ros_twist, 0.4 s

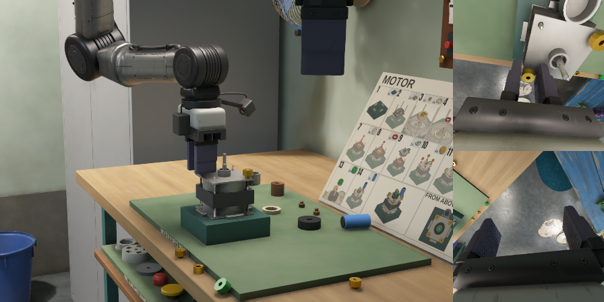R 420 -300 361, 0 0 -100, 0 -100 0, 94. L 229 207 129, 0 -1 -100, 52 -86 1, 23. Base. Camera 400 -1014 418, -10 97 -21, 99 10 0

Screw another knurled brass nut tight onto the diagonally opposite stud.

right_twist: {linear: {x: 0.000, y: 0.000, z: 0.000}, angular: {x: 0.00, y: 0.00, z: 0.00}}
right_gripper: {position: 0.094}
left_twist: {linear: {x: 0.000, y: 0.000, z: 0.001}, angular: {x: 0.01, y: 0.02, z: 2.10}}
left_gripper: {position: 0.023}
cmd_vel: {linear: {x: 0.000, y: 0.000}, angular: {z: 0.000}}
